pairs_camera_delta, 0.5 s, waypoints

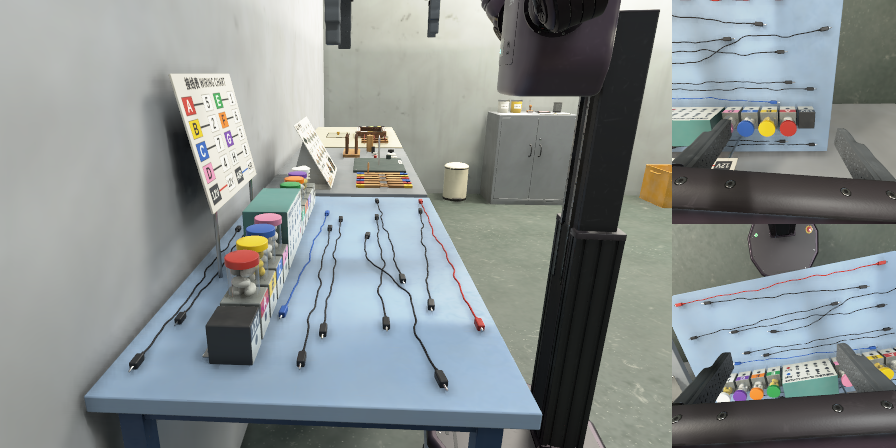R 233 -466 1093, 1 95 31, -15 31 -94, 110. L 5 -288 708, 1 95 31, -15 31 -94, 110. Base. Camera 462, 0 -95 -31

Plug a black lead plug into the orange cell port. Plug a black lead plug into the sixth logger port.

R: position x=+1 y=+0 z=+0 rotation rx=-0.1 ry=+0.0 rz=+0.1 | L: position x=+0 y=+0 z=+0 rotation rx=-0.1 ry=+0.0 rz=+0.1 | base forward=+54 left=+3 turn_left=+5.1
